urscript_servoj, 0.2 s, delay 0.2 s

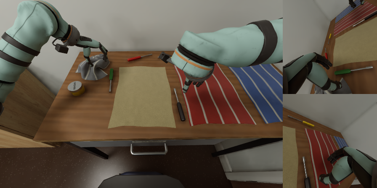R joints 118 62 -87 127 -148 136 -90, 461 -175 227, 0 0 -100, 58 -82 0, 44, tips 13 12 104, 17 68 106, 4 69 105. L joints 72 56 -28 93 112 -97 21, 601 182 229, -1 0 -100, -61 79 0, 48, tips 13 -9 105, 18 -69 106, 4 -69 106. Torso joints 148. Base. Head 0 39. Camera 211 0 526, 59 0 -81, 0 -100 0
servoj([2.0664, 1.0887, -1.5198, 2.2225, -2.5744, 2.3760, -1.5726]) # right
rq_move(116) # right
set_thumb([0.013, 0.012, 0.104]) # right
set_index([0.017, 0.068, 0.106]) # right
set_middle([0.004, 0.069, 0.105]) # right
servoj([1.2648, 0.9758, -0.4909, 1.6168, 1.9515, -1.6922, 0.3713]) # left
rq_move(104) # left
set_thumb([0.013, -0.009, 0.105]) # left
set_index([0.018, -0.069, 0.106]) # left
set_middle([0.004, -0.069, 0.106]) # left
set_torso([0.148])
set_base([0.000, 0.000, 0.0000])
set_head([-0.0022, 0.6799])

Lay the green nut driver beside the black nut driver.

servoj([2.1155, 0.9902, -1.6157, 2.1646, -2.4441, 2.3950, -1.2936]) # right
rq_move(155) # right
set_thumb([0.013, 0.017, 0.104]) # right
set_index([0.017, 0.061, 0.106]) # right
set_middle([0.004, 0.061, 0.105]) # right
servoj([1.3097, 0.8481, -0.4866, 1.3972, 2.0418, -1.7591, 0.0471]) # left
rq_move(146) # left
set_thumb([0.013, -0.016, 0.105]) # left
set_index([0.018, -0.062, 0.106]) # left
set_middle([0.004, -0.061, 0.106]) # left
set_torso([0.147])
set_base([0.000, 0.000, -0.0003])
